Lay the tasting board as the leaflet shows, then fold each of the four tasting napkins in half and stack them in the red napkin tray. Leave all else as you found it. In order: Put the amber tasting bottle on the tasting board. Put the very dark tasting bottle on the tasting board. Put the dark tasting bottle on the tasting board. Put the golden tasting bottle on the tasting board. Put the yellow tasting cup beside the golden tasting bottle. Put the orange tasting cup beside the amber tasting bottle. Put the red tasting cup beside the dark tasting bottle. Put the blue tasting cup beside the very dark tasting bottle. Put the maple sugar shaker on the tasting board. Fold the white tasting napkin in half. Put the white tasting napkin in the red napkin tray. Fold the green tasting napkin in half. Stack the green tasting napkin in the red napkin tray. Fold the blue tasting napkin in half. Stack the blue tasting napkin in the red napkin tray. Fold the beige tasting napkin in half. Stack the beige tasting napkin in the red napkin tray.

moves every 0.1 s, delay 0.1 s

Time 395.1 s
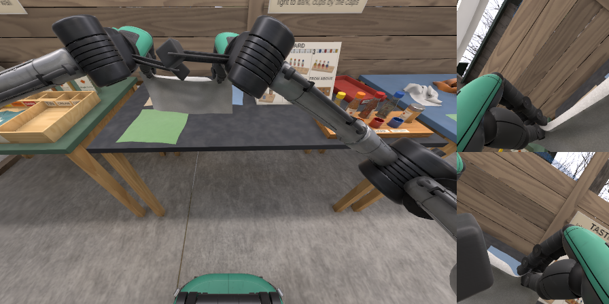C547 R494541351482579559496440580000t516541625i527549625m507551627r489543556l478542551e577560294 L447541361472575560495561421000t513464626i524454624m506453625r490456555l478458551e384538274 E500538

hold
Lt505465485i495511495m498513493
L500500500t504473490i496508497m499509495
Lt503477492i497506497m499507496
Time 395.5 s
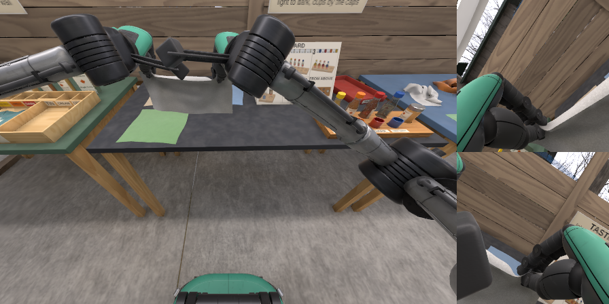C547 R494541351482579559496440580000t516541625i527549625m507551627r489543556l478542551e577560294 L447541361472575560495561421000t513464626i524454624m506453625r490456555l478458551e384534273 E500538

hold
Re505491501
Re511479502
Re515470502
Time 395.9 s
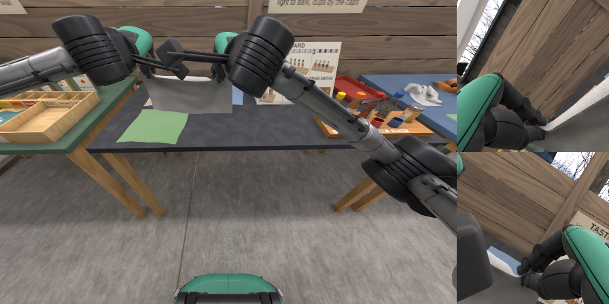C547 R494541351482579559496440580000t516541625i527549625m507551627r489543556l478542551e578559294 L447541361472575560495561421000t513465626i523454624m506453625r490456555l478458551e384534273 E500538

R500499499e515467501
Re513466500
Re511467499
Re510469498 Le500497498
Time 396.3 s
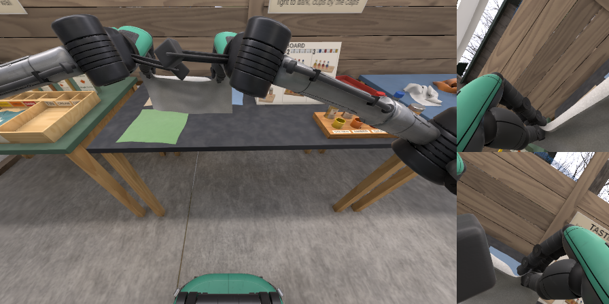C547 R494541351483579559496439579000t516541625i527549625m507551627r489543556l478542551e584546294 L447541361472575560495561421000t513465626i523454624m506453625r490456555l478458551e383534273 E500538

hold
hold
hold
hold
R500500500
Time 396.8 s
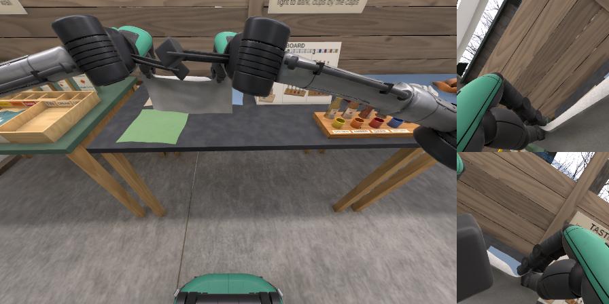C547 R494540351482579559496440580000t516541625i527549625m507551627r489543556l478542551e586538294 L447541361472575560495561421000t513465626i523454624m506453625r490456555l478458551e383533272 E500538

B501499500
B503496498
B507492495
B511487493
B515481491
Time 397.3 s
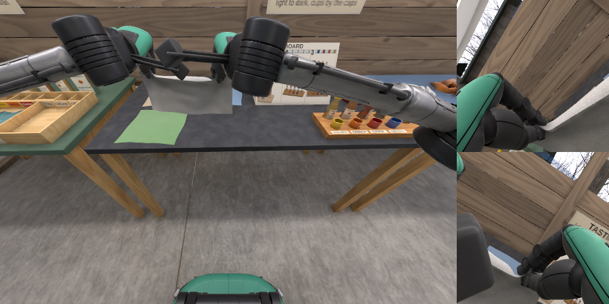C547 R494540351483579559496440580000t516541625i527549625m507551627r489543556l478542551e587538294 L447541361473575560495561421000t513465626i523454624m506453625r490456555l478458551e384533273 E500538

B518477489
B522473486
B525468484
B528464482
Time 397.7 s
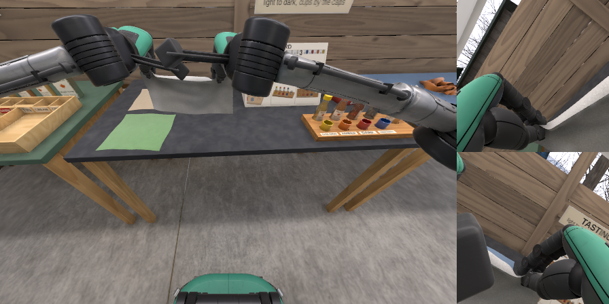C547 R494541351482579559496440580000t516541625i527549625m507551627r489543556l478542551e586538294 L447541361473575560495561421000t513465626i523454624m506453625r490456555l478458551e384533273 E500538

B530461480
B533458479
B535455478
B537453476
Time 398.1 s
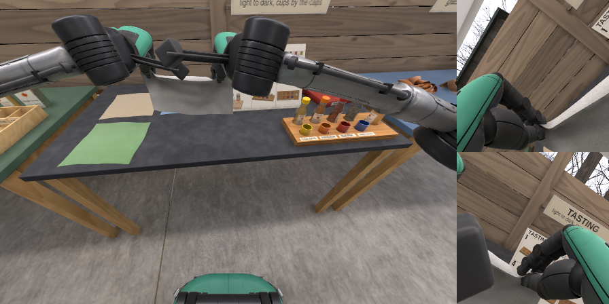C547 R494541351482579559496440580000t516541625i527549625m507551627r489543556l478542551e586538294 L447541361472575560495561421000t513465626i523454624m506453625r490456555l478458551e384533273 E500538

B539451475
B540449474
B540448474
B540448474
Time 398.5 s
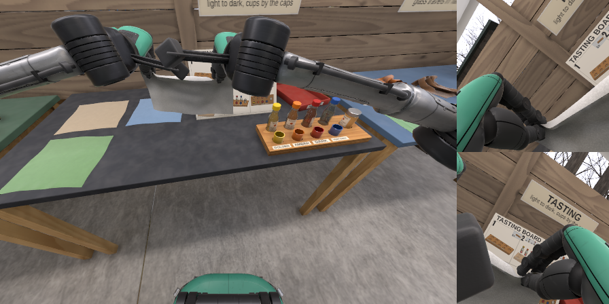C547 R494541351482579559496440580000t516541625i527549625m507551627r489543556l478542551e586538294 L447541361472575560495561421000t513465626i523454624m506453625r490456555l478458551e384533272 E500538

B540448474
B540448474
B540450475
B539451475
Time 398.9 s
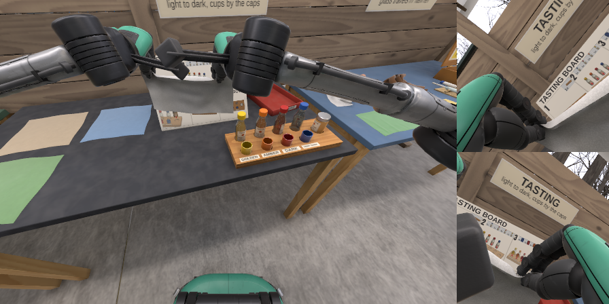C547 R494541351482579559496440580000t516541625i527549625m507551627r489543556l478542551e586538294 L447541361472575560495561421000t513465626i523454624m506453625r490456555l478458551e384533272 E500538

B537453476
B534455478
B532459479
B530462481
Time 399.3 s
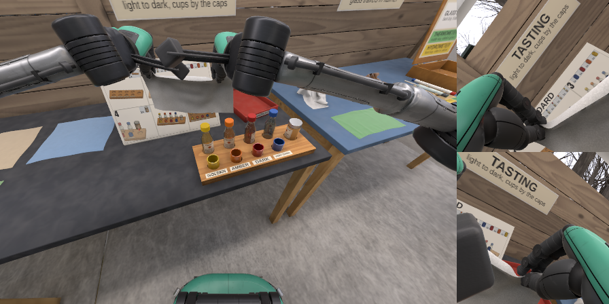C547 R494541351482579559496440580000t516541625i527549625m507551627r489543556l478542551e586538293 L447541361472575559494561421000t513465626i523454624m506453625r490456555l478458551e383533272 E500538

R499499499500500499500 B528465482
B525469484
B521474487
B517478489
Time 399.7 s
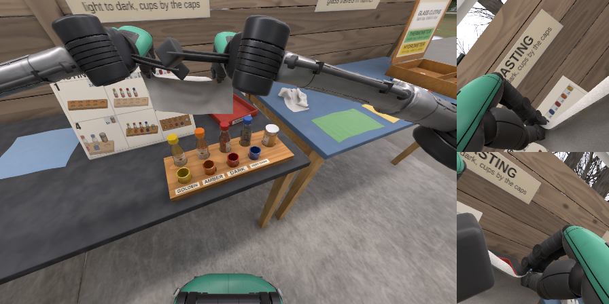C547 R494541351483579559496440580000t516541625i527549625m507551627r489543556l478542551e586538293 L447541361472575560494561421000t513465626i523454624m506453625r490456555l478458551e383533272 E500538

L498499497501500500500 B514482491
B510487494
B506493496
B503497498
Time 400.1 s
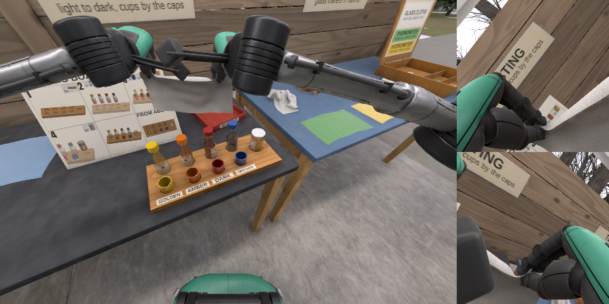C547 R494541351483579559496440580000t516541625i527549625m507551627r489543556l478542551e585538294 L447541361472575560494561421000t513465626i523454624m506453625r490456555l478458551e383533272 E500538

B505498498
L498499499 B510495496
B517492493
B523489491
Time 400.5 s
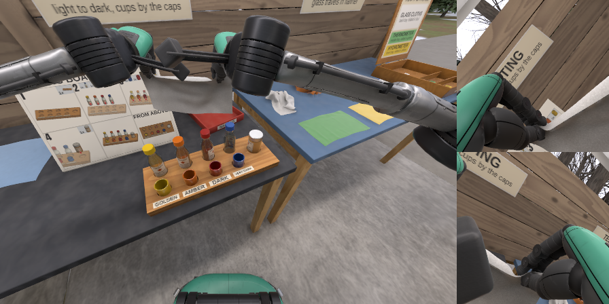C547 R494540352483579559496440580000t516541625i527549625m507551627r489543556l478542551e587538295 L447541361472575560495562421000t513465626i523454624m506453625r490456555l478458551e384533274 E500538

B528487488
B532485486
B535483486
B537482485
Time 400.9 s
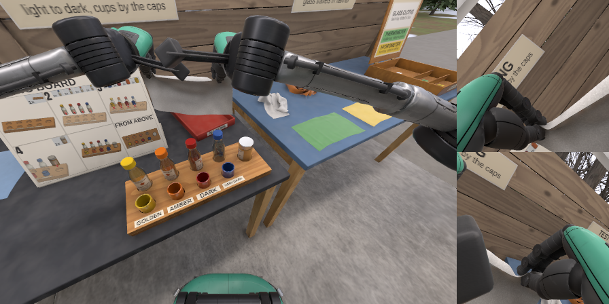C547 R494541351483579559496440580000t516541625i527549625m507551627r489543556l478542551e586538294 L447541361472575560494561421000t513465626i523454624m506453625r490456555l478458551e383533272 E500538

B537482485
B535483485
B532485487
B528487488
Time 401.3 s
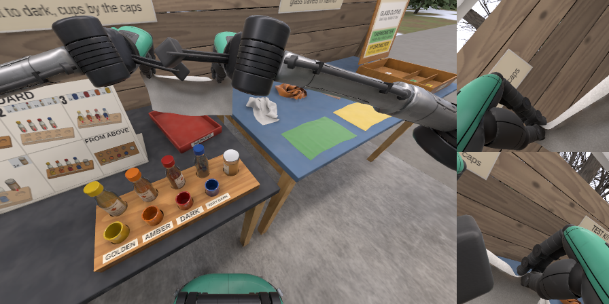C547 R494541351483579559496440580000t516541625i527549625m507551627r489543556l478542551e586538293 L447541361472575560494561421000t513465626i523454624m506453625r490456555l478458551e383533272 E500538

B523489490
B517492493
B510495496
hold
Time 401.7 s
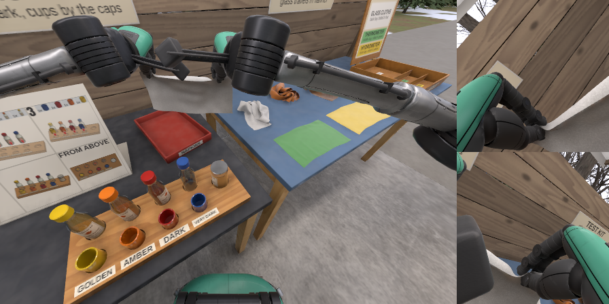C547 R494541351483579559496440580000t516541625i527549625m507551627r489543556l478542551e586538293 L447541361472575560494561421000t513465626i523454624m506453625r490456555l478458551e383533272 E500538

hold
hold
hold
hold
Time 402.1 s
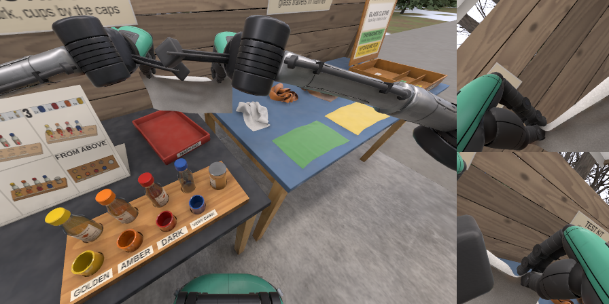C547 R494540352483579559496440580000t516541625i527549625m507551627r489543556l478542551e586538294 L447541361472575560495561421000t513465626i523454624m506453625r490456555l478458551e384533273 E500538

hold
hold
hold
hold
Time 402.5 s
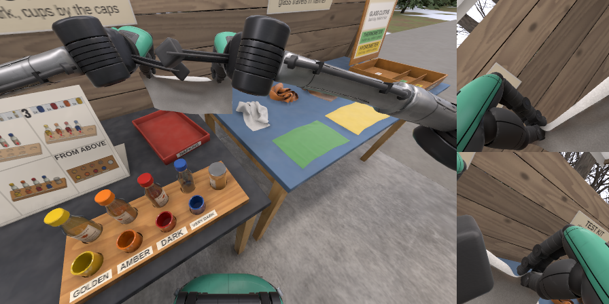C547 R494541351483579559496440580000t516541625i527549625m507551627r489543556l478542551e586538294 L447541361472575560494561421000t513465626i523454624m506453625r490456555l478458551e383533272 E500538

hold
hold
hold
hold
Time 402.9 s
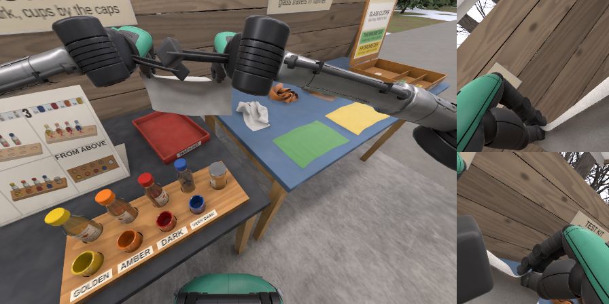C547 R494541351483579559496440580000t516541625i527549625m507551627r489543556l478542551e586538294 L447541361472575560494561421000t513465626i523454624m506453625r490456555l478458551e383533272 E500538

hold
R495500498496502501500 L497499501497502502500
R490500495492504503500 L494500503493504504500
R485499494489506505500 L490500504489506506500t504475491i498507497m499508496
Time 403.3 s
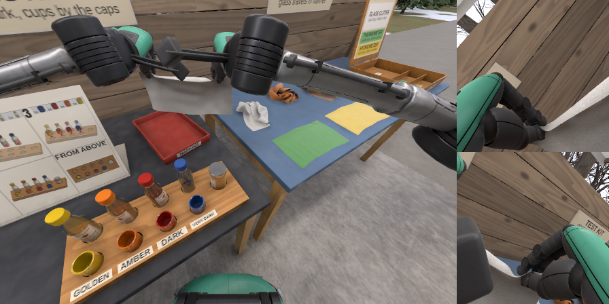C547 R493541351483580557497442581000t516541625i527549625m507551627r489543556l478542551e584538295 L446541361472576559493560420000t513465626i523454624m506453625r490456555l478458551e383533272 E500538

R481499493487507506500 L488500505486508507500t503477492i498506497m499507496
R479500493486508506500 L487500507486509508500t504474490i497507497m498509495
R480501494486508506500 L487501507486508508500t504470489i496508497m498510495
R480502495486507506500 L487501508487508507500t504472490i497507497
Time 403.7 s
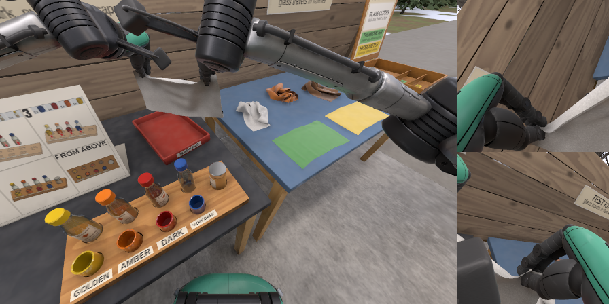C547 R486541348481588544510457590000t516541625i527549625m507551627r489543556l478542551e573537299 L442541363470583547479543412000t513465626i523455624m506453625r490456555l478458551e382531271 E500538

R480503496486507506500e473496505 L487502508488508507500t504476492i499507497m500508496
R480504497487507506500e477491503 L487503509489508507500t504477492m501507496
R480504498489507506500e480487502 L487504509489507506500i498507497
R481504498489506506500e482486501 L487505510489507506500t503476491m497508495
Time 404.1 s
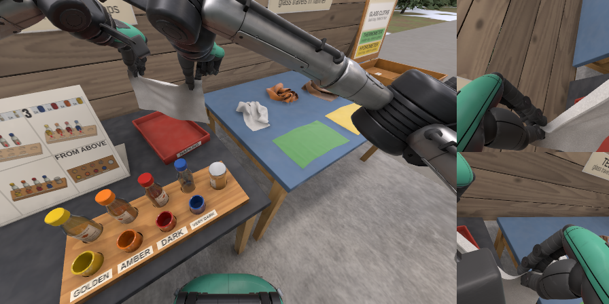C547 R477543346476593527523478595000t516542625i527549625m507551627r489543556l478542551e562535301 L436543366465587536465523409000t514465626i524454624m508452626r490456555l478458551e383529272 E500538

R481506499489506505500e482487500 L486506510490507507500
R481506501490506505500e483487499 L486505511491506506500t504473490i496509496m497510495
R481506501491506505500e485489498 L486506511491506506500t505470488i496510495m499512494
R482507501492505505500e483496499 L486507511492505506500t505468487i496512495m500513493
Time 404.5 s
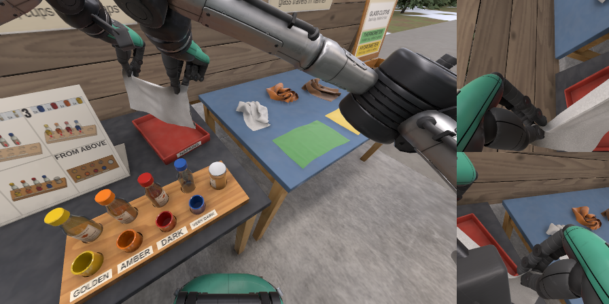C547 R468545345471594515533495594000t517542625i527549625m507551627r489543556l478542551e554529301 L430545370460588526454505411000t513464626i523453625m504452625r490456555l478458551e386528274 E500538

R482507501493505505500e483500499 L487507512493505505500t505471489i497511495m502511494
R482509502493505505500 L486509512493505505500t505468486i497513494m499513492
R482508503493505505500e483499498 L486508512494505505500t504475491i498510496m499510495
R482510503494504505500e485496498 L485509512495505505500t505474490i500511495
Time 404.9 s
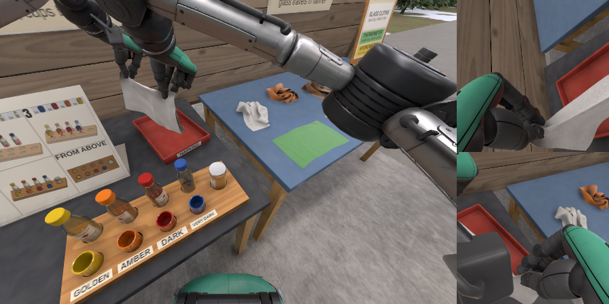C547 R460549346465593507540508591000t517542625i528550625m507551627r489543556l478542551e546528301 L424549375455587519448491415000t512463626i520451625m505452626r490456555l478458551e389527278 E500538

R482510504495504505500e487492497 L485510513495505505500t504471488i499512494m498512493
R481515507496504504500e485492496 L484516516495505505500t504468486i497513494m497513492
R479519511496504504500e480492495 L482520519496504504500t503475491i497508496m498510494
R477526514496504504500e477496494 L481526520497504504500t503477492i497507497m499509495
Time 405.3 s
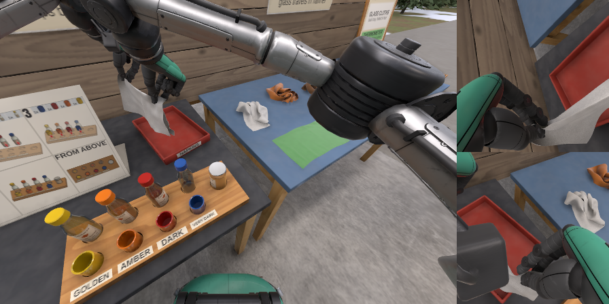C547 R451554348459591502545519587000t517542625i528550625m507551627r489543556l478542551e539526299 L417554381450585515443480420000t514463626i524453624m506452626r490456555l478458551e393527282 E500538

R477528516497504504500e476502493 L481528521497504504500t503479493
R481528514497504504500e478509494 L483529518497503504500t503476491i497509496m497510494
R485527511498503503500 L487527513498503503500t503477492i497508497m499510495
R490524506499501502500 L492524507499502502500t503479492i497507497m500509495
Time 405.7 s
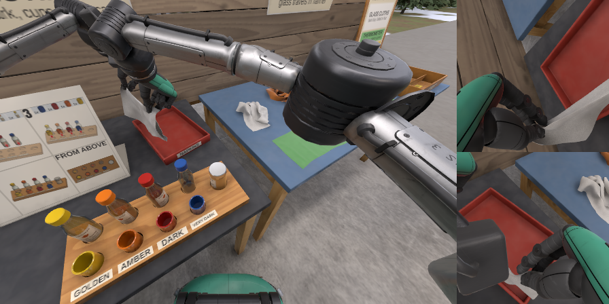C547 R442565354454589499549526583000t517542625i528550625m507551627r489543556l478542551e529526297 L409566389446583513440473425000t514463626i524453625m505451626r490456555l478458551e398531287 E500538

R494520502 L495519503500501502500
R497517500500500501500 L497516501
R498516499499500501500 L497515499500500501500t502478493
R499512499 L498512499t502477492m497510495
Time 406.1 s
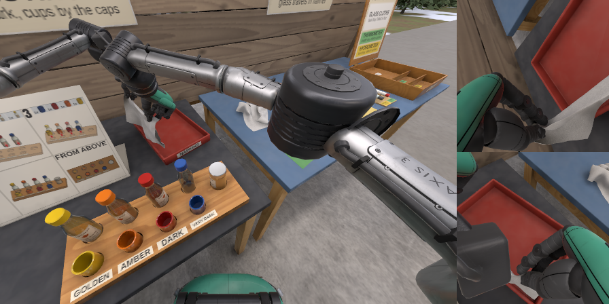C547 R438575356452588498550529582000t517542625i528550625m507551627r489543556l478542551e524531296 L407575391444582513439470426000t514463626i525453624m508451626r490456555l478458551e399534288 E500538

R500508500 L499508500
R501504500 Lt503474490i496509496m498511494
R501501499 L500501500t504471488i495510495m501512493
Lt504468487i495511495m500514492
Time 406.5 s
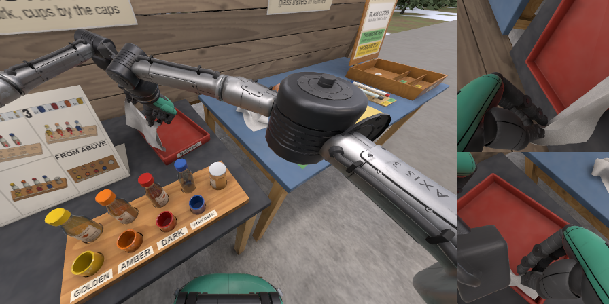C547 R438579356452587498550530582000t517542625i528550625m507551627r489543556l478542551e524534296 L406579391444582513440470426000t514463626i525453625m505452626r490456555l478458551e399536288 E500538

Lt504466485i494513494m498515491
Lt505463482i494515493m498516490
Li493513494
hold
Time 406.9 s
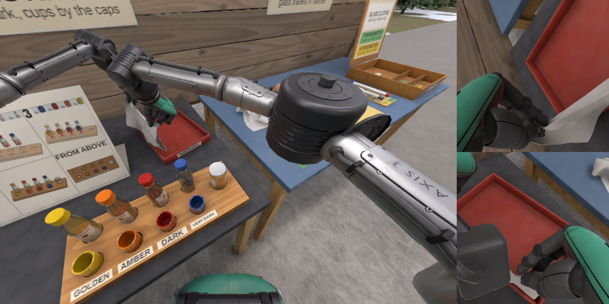C547 R438579356452587498550530582000t517542625i528550625m507551627r489543556l478542551e524534296 L406579391444582513440470426000t514462626i525454624m506452626r490456555l478458551e399536288 E500538

Li494515493
hold
hold
R504501502501500500500 L502501502501500499500
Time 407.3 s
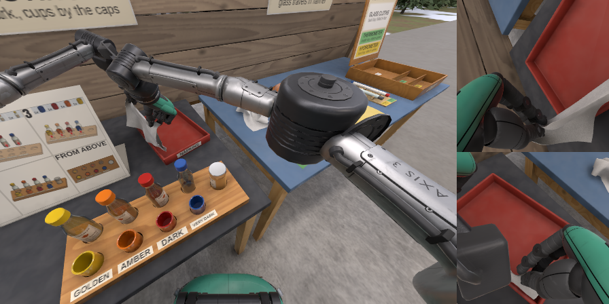C547 R438579356452587498550530582000t517542625i528550625m507551627r489543556l478542551e524534296 L406579391444582513440470426000t514462626i524453625m507452626r490456555l478458551e399536288 E500538

R507504505502500499500 L506504505i494514493
R510507508502500498500 L509507508502500498500
R511510509503499497500 L510509510503500497500t504467485i494513494m497515491
R510512509503499496500 L509512509503501496500t505465484i495515493
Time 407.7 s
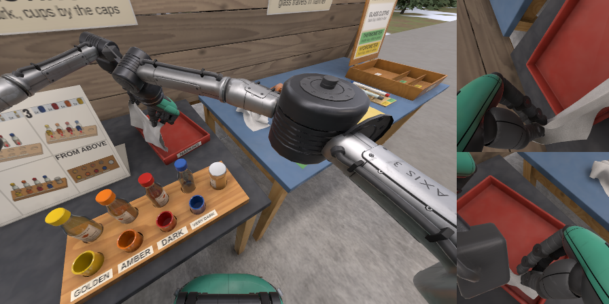C547 R440580358453588500550527582000t517542625i528550625m507551627r489543556l478542551e526534296 L408580393446583514439472426000t514462626i524452625m507452626r490456555l478458551e400537289 E500538

R508514507503500496500 L508514508504501496500t505464483m497516490
R507516506504500496500 L507516506504500496500e500505501
R507517505504500496500 L506516506504500497500i494515492
R508517505504500496500 L506516506504500497500i495516492
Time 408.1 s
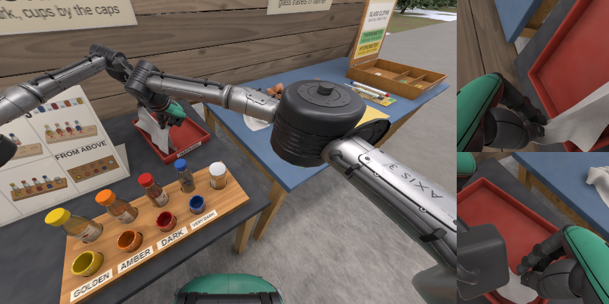C547 R444586361458591504551521583000t517542625i528550625m507551627r489543556l478542551e526537297 L412586397450585518438479425000t514462626i523452625m507452626r490456555l478458551e402539290 E500538

R508516506504500496500 L507516507504500496500
R508516507504500496500e502512499 L508516507503501496500i493515493
R509516507503500497500e502515500 L508516507503501496500
R510516508503500497500e503515500 L508515508504500497500t504467485i494514494m498515492
